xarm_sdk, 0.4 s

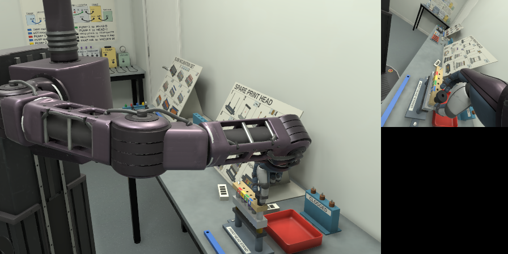R 497 67 155, -8 0 -100, -42 91 3, 32, tips 12 17 104, 20 61 105, 5 61 105, -8 34 55, -18 33 50. Base. Camera 676 -637 559, -42 85 -33, 90 43 -3
arm.set_servo_cartesian([496.6, 66.8, 155.3, 178.0, -4.0, -154.9])
arm.set_gripper_position(333)
arm.move_thumb(12.3, 17.1, 103.9)
arm.move_index(20.2, 61.5, 105.0)
arm.move_middle(5.1, 61.1, 105.3)
arm.move_ring(-8.1, 33.9, 55.3)
arm.move_little(-18.2, 32.8, 49.6)
base.move(0.0, 0.0, 0.0)

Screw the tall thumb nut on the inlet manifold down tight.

arm.set_servo_cartesian([496.8, 66.2, 154.8, 178.7, -4.0, -154.9])
arm.set_gripper_position(209)
arm.move_thumb(12.4, 22.7, 103.9)
arm.move_index(20.2, 54.7, 105.1)
arm.move_middle(5.0, 52.6, 105.3)
arm.move_ring(-8.1, 33.7, 54.7)
arm.move_little(-18.2, 33.1, 49.0)
